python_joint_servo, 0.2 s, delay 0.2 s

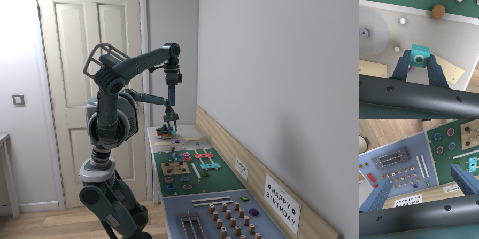R joints -9 140 45 95 -36 106 -142, 331 -250 1314, 0 0 -100, 0 100 0, 110. L joints 49 93 -60 97 100 -68 93, 388 499 927, 17 -17 -97, -99 -2 -17, 31. Torso joints 407. Base. Camera 261 -1388 1551, 9 96 -27, 100 -9 0
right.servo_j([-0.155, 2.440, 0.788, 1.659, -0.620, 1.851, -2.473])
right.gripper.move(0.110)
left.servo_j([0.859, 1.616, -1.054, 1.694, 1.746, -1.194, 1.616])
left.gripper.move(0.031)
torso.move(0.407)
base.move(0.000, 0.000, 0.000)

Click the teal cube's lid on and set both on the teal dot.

right.servo_j([-0.155, 2.434, 0.785, 1.659, -0.624, 1.850, -2.476])
left.servo_j([0.861, 1.613, -1.051, 1.698, 1.739, -1.200, 1.624])
left.gripper.move(0.001)
base.move(-0.015, 0.026, 0.093)
